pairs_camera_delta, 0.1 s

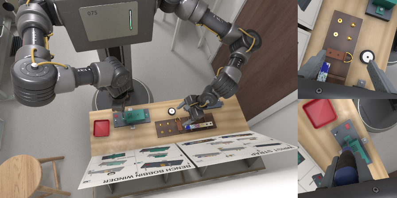R -128 38 898, -6 44 90, 12 -89 44, 29. L 169 85 978, -46 48 75, -26 -88 41, 82. Base. Camera 1002, 5 -44 -90

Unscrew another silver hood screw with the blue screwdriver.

R: position x=+0 y=+2 z=+4 rotation rx=+0.6 ry=-4.6 rz=-9.6 grip=-27 | L: position x=+0 y=+0 z=+0 | base forward=+0 left=+0 turn_left=+0.0
